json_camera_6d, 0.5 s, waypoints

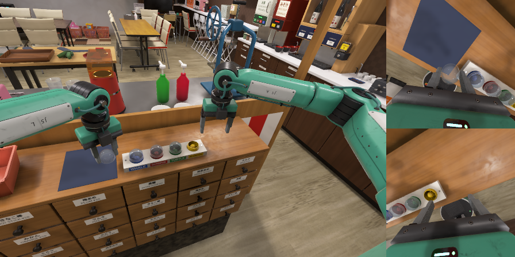R 81 3 687, -8 78 62, 99 0 14, 87. L -278 86 590, -8 78 62, 72 -38 58, 45. Camera 525, 9 -79 -61
{"right": {"position": [0.081, 0.003, 0.687], "rotation": [-0.109, -0.630, 0.769, 0.990, -0.003, 0.138], "gripper": 0.087}, "left": {"position": [-0.278, 0.086, 0.590], "rotation": [-0.686, -0.493, 0.535, 0.723, -0.377, 0.579], "gripper": 0.045}}

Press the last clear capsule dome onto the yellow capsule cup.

{"right": {"position": [0.194, -0.029, 0.681], "rotation": [-0.109, -0.629, 0.770, 0.990, -0.003, 0.138], "gripper": 0.110}, "left": {"position": [-0.161, 0.043, 0.617], "rotation": [-0.686, -0.493, 0.536, 0.723, -0.376, 0.580], "gripper": 0.042}}
